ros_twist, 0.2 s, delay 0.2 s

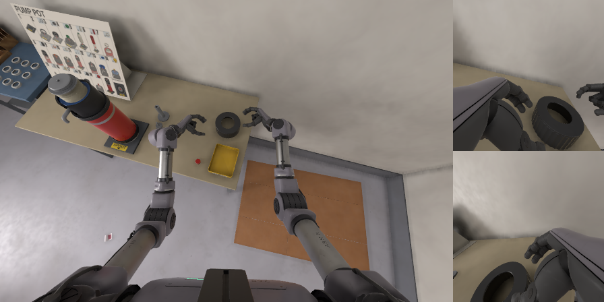R 652 -88 99, 6 85 -52, 100 -6 0, 60, tips 15 10 124, 24 84 125, 5 85 125, -11 40 65, -27 38 59. L 592 130 108, 4 -77 -64, -100 -5 -1, 59, tips 15 -10 124, 24 -84 125, 5 -84 125, -11 -40 66, -27 -38 60. Base. Camera 214 1 789, 35 1 -94, 2 -100 0

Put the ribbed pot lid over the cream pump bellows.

right_twist: {linear: {x: 0.000, y: 0.000, z: 0.000}, angular: {x: 0.00, y: 0.00, z: 0.00}}
right_gripper: {position: 0.060}
right_thumb: {thumb_x: 0.000, thumb_y: 0.000, thumb_z: 0.000}
right_index: {index_x: 0.000, index_y: 0.000, index_z: 0.000}
right_middle: {middle_x: 0.000, middle_y: 0.000, middle_z: 0.000}
right_ring: {ring_x: 0.000, ring_y: 0.000, ring_z: 0.000}
right_little: {little_x: 0.000, little_y: 0.000, little_z: 0.000}
left_twist: {linear: {x: 0.083, y: -0.049, z: -0.073}, angular: {x: -0.17, y: 0.01, z: 0.04}}
left_gripper: {position: 0.060}
left_thumb: {thumb_x: 0.000, thumb_y: 0.000, thumb_z: 0.000}
left_index: {index_x: 0.000, index_y: 0.000, index_z: 0.000}
left_middle: {middle_x: 0.000, middle_y: 0.000, middle_z: 0.000}
left_ring: {ring_x: 0.000, ring_y: 0.000, ring_z: 0.000}
left_little: {little_x: 0.000, little_y: 0.000, little_z: 0.000}
cmd_vel: {linear: {x: 0.000, y: 0.000}, angular: {z: 0.00}}
